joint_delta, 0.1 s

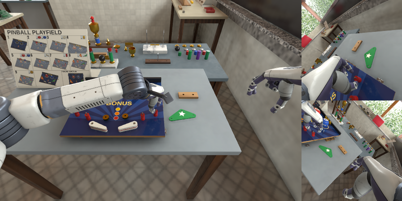R joints 55 116 -48 128 99 -53 14, 382 -435 1007, 0 0 -100, 99 10 0, 67, tips 15 5 125, 24 88 126, 6 88 125, -10 40 66, -21 39 60. L joints 81 12 -85 97 54 -65 47, 528 -128 892, 3 -4 -100, -73 68 -5, 15, tips 15 -26 124, 15 -68 125, 7 -44 74, -10 -40 64, -22 -40 58. Torso joints 613. Base. Head -13 44. Camera 130 -18 1329, 70 -16 -70, -22 -98 0

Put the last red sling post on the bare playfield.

R500500500500499500500501t500500500r500500500l500500499 L538499516502542480495501t500501500i500500500m500501500r500500501l501500501 B500500500
